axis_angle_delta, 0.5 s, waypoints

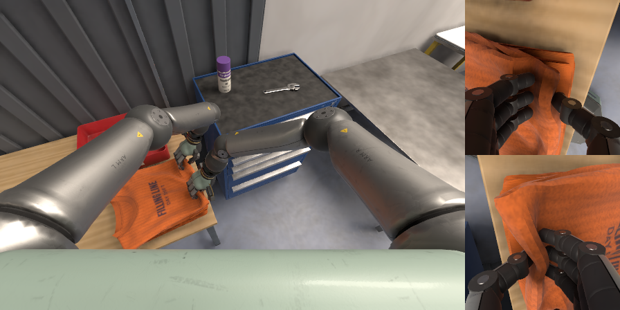R 425 154 887, -12 43 -89, -40 80 44, 5, tips 0 -15 145, 23 5 147, 0 8 148, -23 3 147. L 563 217 888, -20 39 -90, 39 -81 -44, 19, tips 0 19 145, 23 -18 147, 0 -18 146, -23 -18 147. Base. Head 0 57. Camera 126 1 1640, 54 0 -84, 0 -100 0

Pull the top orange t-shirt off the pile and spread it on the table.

right position: 0.0 0.0 -0.1; rotation: -0.97 -0.14 -0.19 0.1; gripper: 0.0; thumb: 0.0 2.1 -1.0; index: 0.0 -1.0 -0.5; middle: 0.0 -1.5 -0.6; ring: 0.0 -1.1 -0.6
left position: -4.1 -1.6 0.1; rotation: -0.35 0.70 0.63 1.3; gripper: 1.9; thumb: 0.0 0.0 0.0; middle: 0.0 0.0 0.0; ring: 0.0 0.0 0.0
base: 0.0 0.0 0.0
